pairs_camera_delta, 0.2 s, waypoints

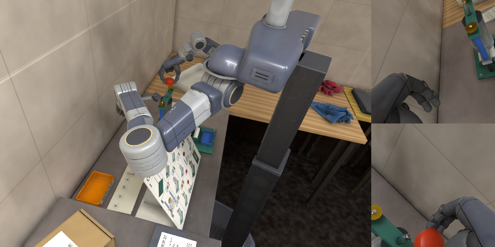R -77 -211 1245, -8 76 64, -99 -10 -1, 36, tips 15 21 124, 23 72 125, 6 73 125, -10 43 56, -22 41 51. L -221 -10 1030, -10 77 63, 23 63 -74, 38, tips 15 -20 124, 24 -73 126, 6 -74 125, -10 -40 66, -21 -39 60. Base. Camera 1744, 10 -77 -63

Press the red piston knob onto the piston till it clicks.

R: position x=-11 y=+28 z=-12 rotation rx=+0.0 ry=-0.2 rz=-0.2 grip=-15 thumb thumb_x=+1 thumb_y=+15 thumb_z=-3 index index_x=-1 index_y=-6 index_z=-1 middle middle_x=+0 middle_y=-7 middle_z=-2 ring ring_x=+0 ring_y=+0 ring_z=+0 little little_x=+1 little_y=-1 little_z=+1 | L: position x=+0 y=+0 z=+0 rotation rx=+0.2 ry=+0.4 rz=+0.2 grip=-1 thumb thumb_x=+0 thumb_y=+0 thumb_z=+0 ring ring_x=+0 ring_y=+0 ring_z=+0 little little_x=+0 little_y=+0 little_z=+0 | base forward=+0 left=+0 turn_left=+0.0
